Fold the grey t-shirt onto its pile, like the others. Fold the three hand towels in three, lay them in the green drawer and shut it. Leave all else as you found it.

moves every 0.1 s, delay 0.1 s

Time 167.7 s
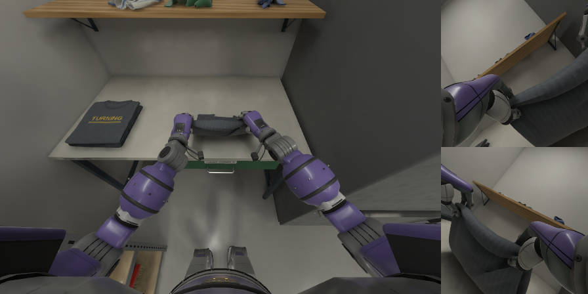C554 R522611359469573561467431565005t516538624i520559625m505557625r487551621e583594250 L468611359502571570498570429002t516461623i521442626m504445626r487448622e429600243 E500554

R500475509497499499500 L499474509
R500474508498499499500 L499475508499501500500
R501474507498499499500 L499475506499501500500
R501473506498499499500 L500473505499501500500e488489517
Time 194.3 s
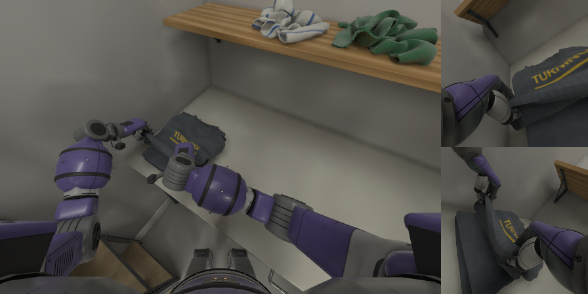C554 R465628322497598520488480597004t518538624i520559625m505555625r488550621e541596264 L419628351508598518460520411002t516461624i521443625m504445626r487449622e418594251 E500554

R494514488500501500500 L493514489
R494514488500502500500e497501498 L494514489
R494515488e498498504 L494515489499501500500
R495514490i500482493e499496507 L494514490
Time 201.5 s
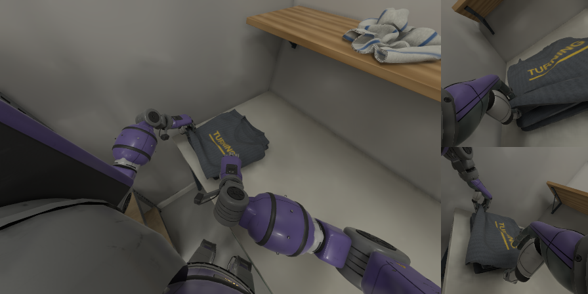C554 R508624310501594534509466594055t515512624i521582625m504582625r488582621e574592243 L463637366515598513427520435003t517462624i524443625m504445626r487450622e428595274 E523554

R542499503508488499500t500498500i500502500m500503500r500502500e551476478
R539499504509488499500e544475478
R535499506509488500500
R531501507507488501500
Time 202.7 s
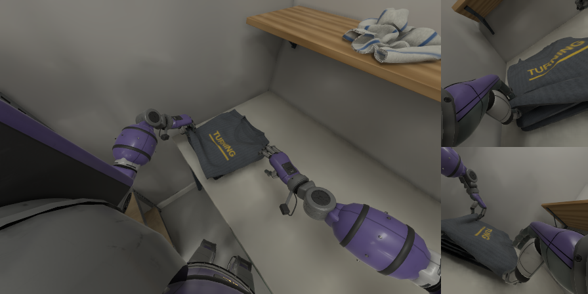C554 R544625319475579555469439573060t515510624i521584625m504585625r488584621e606574220 L463637366515598513427520435003t517462624i524443625m504445626r487450622e428595274 E523554

R512508504503493500500e459543470
R514510502501496500500e461536478
R515508502502496500500e469524489
R514507506504494501500
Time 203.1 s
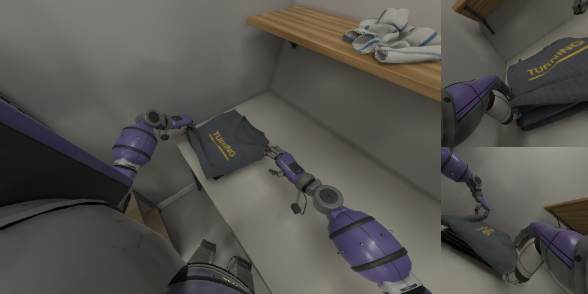C554 R549629320468577555463437568060t515510624i521584625m504585625r488584621e593589209 L463637366515598513427520435003t517462624i524443625m504445626r487450622e428595274 E523554

R515509509505492502500
R510509507504493502500
R505502504
hold
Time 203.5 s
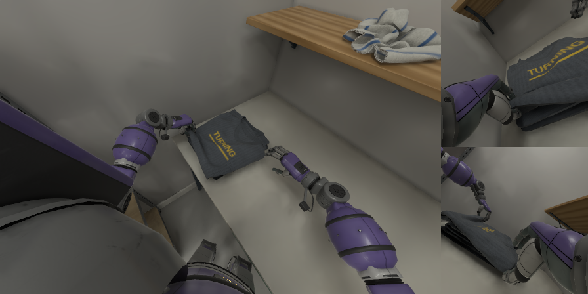C554 R553632323461573556458432560060t515510624i521584625m504585625r488584621e584595212 L463637366515598513427520435003t517462624i524443625m504445626r487450622e428595274 E523554

hold
hold
R496508507t500498500i500501500m500501500r500502500
R492515513501500501500t500497500i500502500m500502500r500503500
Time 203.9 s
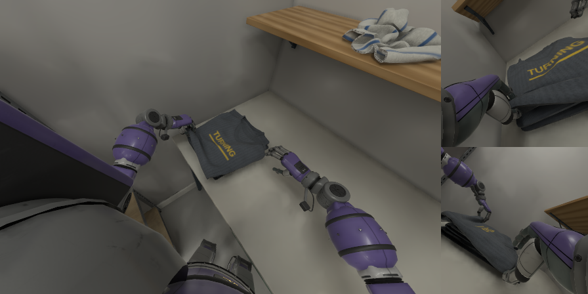C554 R554632323461573556458432560060t515510624i521584625m504585625r488584621e584595212 L463637366515598513427520435003t517462624i524443625m504445626r487450622e428595274 E523554

R488518516t500495500i500505500m500505500r500505500
R489516515502500501500t500498500i500502500m500502500r500502500
R489514514t500495500i500506500m500505500r500505500
R490512514501501501500t500498500i500502500m500502500r500502500
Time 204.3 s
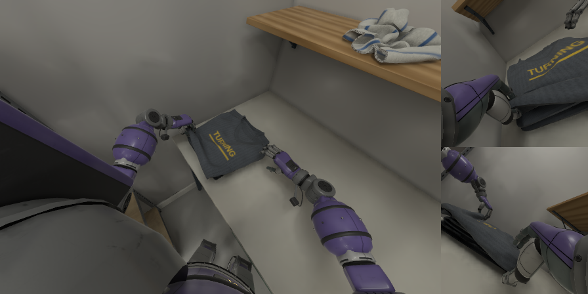C554 R549639329460571557459430559067t515506624i521588625m504588625r487589621e577598219 L463637366515598513427520435003t517462624i524443625m504445626r487450622e428595274 E523554

R490509514501501501500t500494500i500506500m500506500r500506500
R491506514501500501500
R491502514501500500500
R490502514
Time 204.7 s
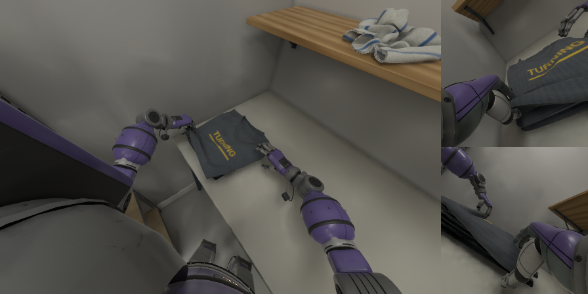C554 R545642335459570559460429558078t515501624i521594625m504594625r487594622e571599226 L463637366515598513427520435003t517462624i524443625m504445626r487450622e428595274 E523554

R490501515
R490500515
R491500514
R491500512
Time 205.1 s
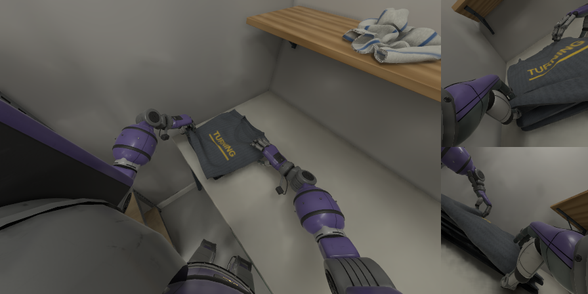C554 R541642341459570559460428557079t515500624i521594625m504594625r487595622e568598233 L463637366515598513427520435003t517462624i524443625m504445626r487450622e428595274 E523554

R494500509
R496500505t500501500m500499500r500498500
R498500502t501505500i500497500m500498500r500494500
R500498501t500502500i500498500m500497500r500498500
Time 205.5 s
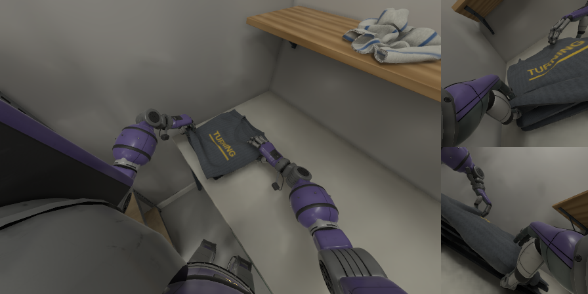C554 R539642344459570559460429557079t515500624i521594625m504594625r487594621e566597237 L463637366515598513427520435003t517462624i524443625m504445626r487450622e428595274 E523554

R500496500t500504500i500498500m500498500r500495500
R501495500t500509500i500495500m500496500r500496500
R500494499t500501500i500499500m500499500r500498500
R501493499t500506500i500496500m500497500r500496500
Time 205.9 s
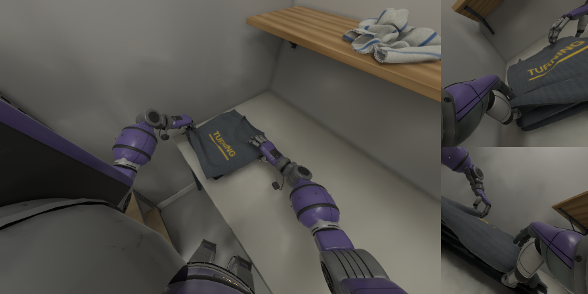C554 R539641344460570559460429558068t515507624i521590625m504590625r487588621e567597236 L463637366515598513427520435003t517462624i524443625m504445626r487450622e428595274 E523554

R501491498t500498500r500501500
R502491497t500504500m500499500r500497500
Rt500498500m500498500r500501500
hold
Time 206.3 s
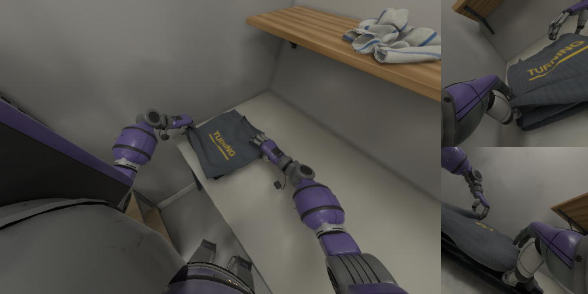C554 R540637343460570559460429558065t515508624i521587625m504589625r487587622e569597234 L463637366515598513427520435003t517462624i524443625m504445626r487450622e428595274 E523554

hold
Rr500501500
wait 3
R500500501
hold
hold
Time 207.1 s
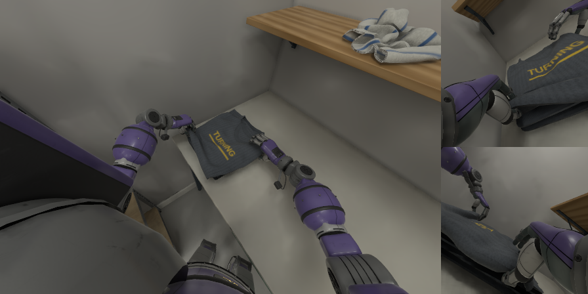C554 R539637343459570559460429558066t515506624i521587625m504587625r487588622e570597234 L463637366515598513427520435003t517462624i524443625m504445626r487450622e428595274 E523554

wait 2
R501501499t500501500r500496500
R502502497t501507500i500496500m500498500r500494500
R502503496t500502500i500498500r500498500
R502503497t500504500i500495500m500495500r500495500
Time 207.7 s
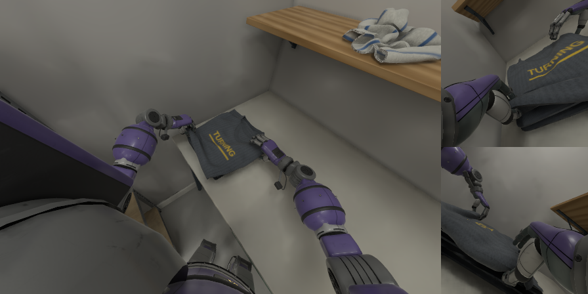C554 R540638343459570559460429558062t515509624i521585625m504586625r487583622e570597234 L463637366515598513427520435003t517462624i524443625m504445626r487450622e428595274 E523554

R502502498t500504500i500495500m500495500
R502502498m500495500r500495500
R502502497t500504500i500495500m500495500r500496500
R502503497t500504500i500495500m500495500r500495500
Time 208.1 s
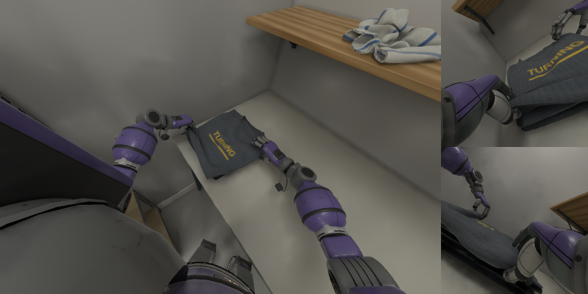C554 R541638342459570559460429558053t515513624i521580625m504581625r487579622e570598233 L463637366515598513427520435003t517462624i524443625m504445626r487450622e428595274 E523554

R502502497t500504500i500495500m500495500r500495500
R501502498t500504500i500495500m500495500r500495500
R501502498t500504500i500495500m500496500r500495500
R501502498t500504500i500495500m500496500r500495500
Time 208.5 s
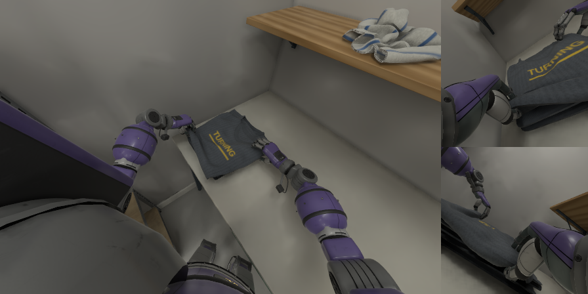C554 R541639341459570559460429557042t515517625i521574625m504575625r488573622e570598232 L463637366515598513427520435003t517462624i524443625m504445626r487450622e428595274 E523554

R501502498t500504500i500495500m500496500r500495500
Rt500507500i500495500m500496500r500495500
R501501499t500505500i500495500m500496500r500496500
R501501499t500507500i500494500m500496500r500495500
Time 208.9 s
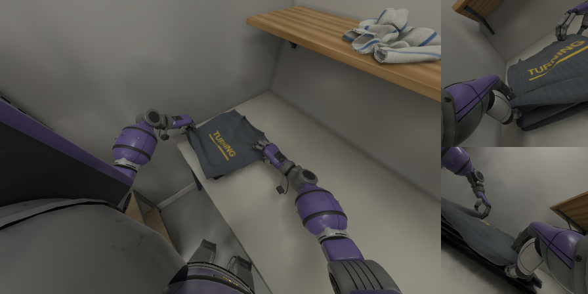C554 R542640340459570559460429558032t515523625i521568626m504570625r488567622e570598232 L463637366515598513427520435003t517462624i524443625m504445626r487450622e428595274 E523554

Ri500494500m500496500r500496500
R501501499t500505500m500496501
Rt500505500m500496501
Rt500505500i500495500m500495500r500497500
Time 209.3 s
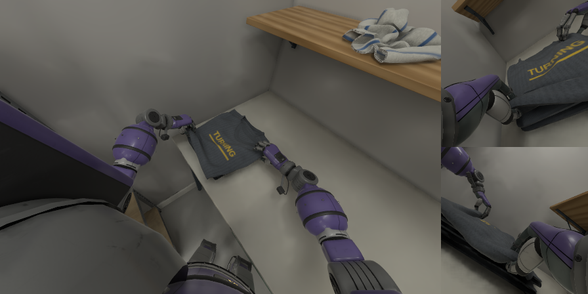C554 R542640340459570559460429558021t515528625i521564626m504565626r488563622e570598231 L463637366515598513427520435003t517462624i524443625m504445626r487450622e428595274 E523554

R500501499t500506500m500495500
Rt500511497i500492498m500496499r500493500
Rt501521492i500486495m500493497r500493500
Rt501519493m500493497r500493500
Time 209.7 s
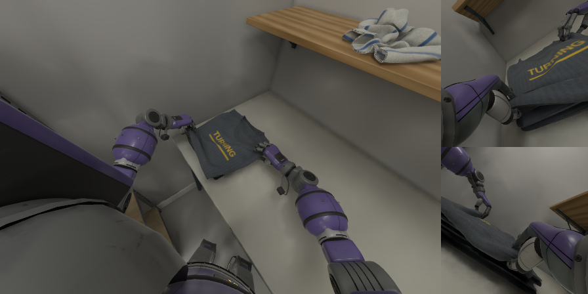C554 R542640339459570559460429558011t515535624i521560626m504561626r487558622e570598231 L463637366515598513427520435003t517462624i524443625m504445626r487450622e428595274 E523554

Rt502518493i499486495
Rt502520492i499484494m501493497
Rt502522491i499483494m501492497
hold
Rt503525488i498481492m500491496
Rt503527488i498480492m500490496
hold
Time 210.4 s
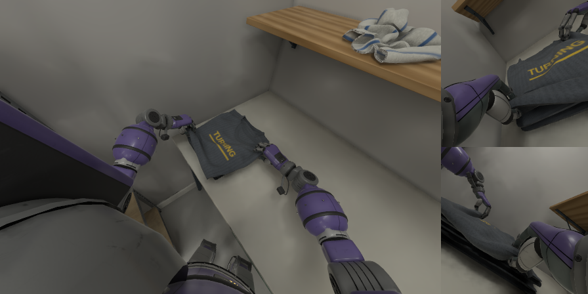C554 R542640340459570559460428557006t516538623i522559626m504559625r487554622e570598231 L463637366515598513427520435003t517462624i524443625m504445626r487450622e428595274 E523554

hold
Rt502527487i496479492m501490496r500497499
hold
hold
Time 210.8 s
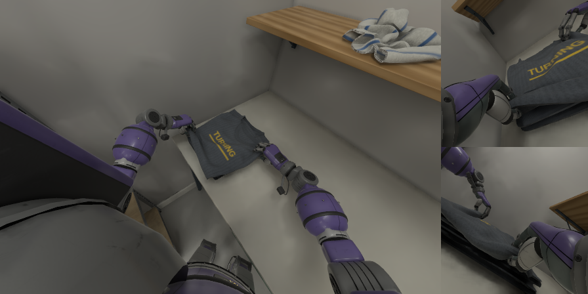C554 R542640340459570559460428557005t516539623i521560626m504558625r487553622e570598231 L463637366515598513427520435003t517462624i524443625m504445626r487450622e428595274 E523554

Rt503527487i500478491m501490496
hold
Rt504528487
hold
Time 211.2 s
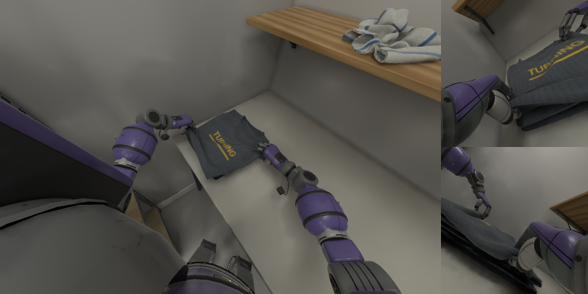C554 R542640339459570559460428557005t515539623i516559626m504558625r487552622e570598231 L463637366515598513427520435003t517462624i524443625m504445626r487450622e428595274 E523554

Ri504478491m501490496
R502498500
R502492501r500498500
R502486501
R502483502e507499496
R503484502
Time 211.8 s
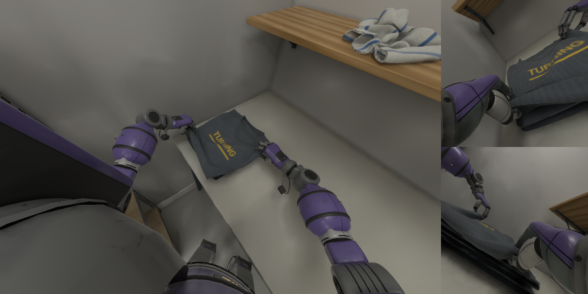C554 R542637340459570559460429557004t515540623i516559626m504557626r487551622e572598230 L463637366515598513427520435003t517462624i524443625m504445626r487450622e428595274 E523554

R503488502
R504491503
R505494504
R505496506
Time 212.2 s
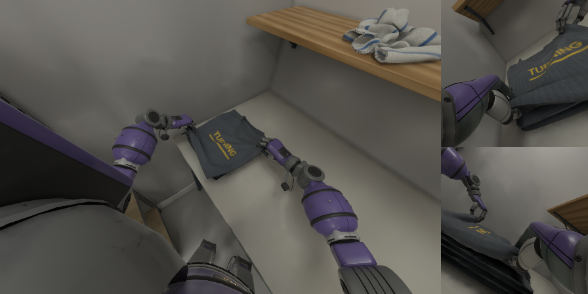C554 R544632340460570559460429558004t515540623i516559626m504557626r487551622e574597229 L463637366515598513427520435003t517462624i524443625m504445626r487450622e428595274 E523554

R505497507
R505497509
R505498510
R505499511
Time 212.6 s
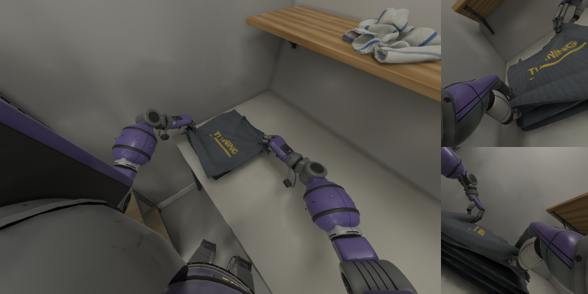C554 R546630343459570559460429557004t515540623i516559626m504557626r487551622e575596232 L463637366515598513427520435003t517462624i524443625m504445626r487450622e428595274 E523554

R505498511
R505499511
R505499510
R504501509
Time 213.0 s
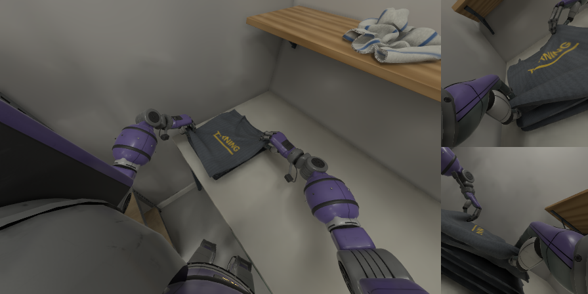C554 R548630348459570559460428557004t515540623i516559626m504557626r487551622e575594237 L463637366515598513427520435003t517462624i524443625m504445626r487450622e428595274 E523554

R503502508
R503504507
R503506507
R503509507
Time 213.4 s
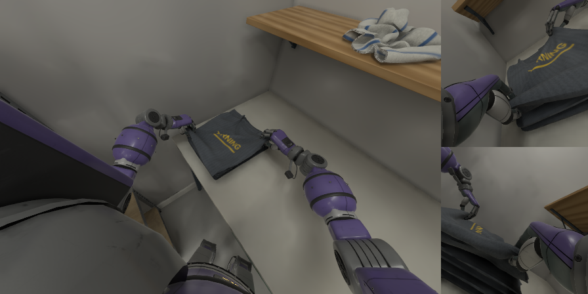C554 R549631351459570559460428557004t515540623i516559626m504557626r487550622e573593241 L463637366515598513427520435003t517462624i524443625m504445626r487450622e428595274 E523554

R502511507
R501509505
R500506502
hold
